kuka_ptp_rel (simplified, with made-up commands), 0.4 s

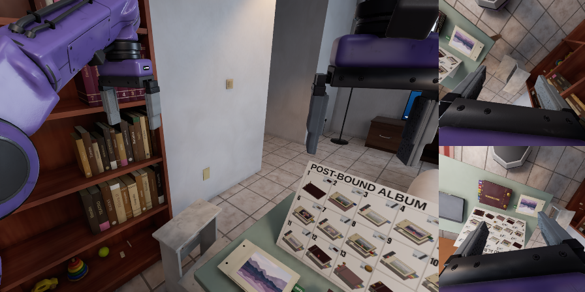R joints 165 -5 32 50 60 -153 95, 420 -62 483, 0 0 -100, 0 100 0, 94. L joints 155 8 -3 40 57 -152 54, 507 339 456, 0 0 -100, 0 100 0, 94. Torso joints 658. Base. Head 18 23. Camera 139 29 589, 87 28 -40, 30 -95 0

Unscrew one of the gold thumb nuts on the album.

R: PTP_REL {A1 -0.02, A2 -0.08, A3 0.03, A4 -0.09, A5 0.10, A6 -0.09, A7 0.14}
L: PTP_REL {A1 0.05, A2 0.06, A3 -0.03, A4 0.07, A5 -0.10, A6 0.09, A7 -0.13}
SET_base({forward 0.0, left 0.0, turn_left -13.86})
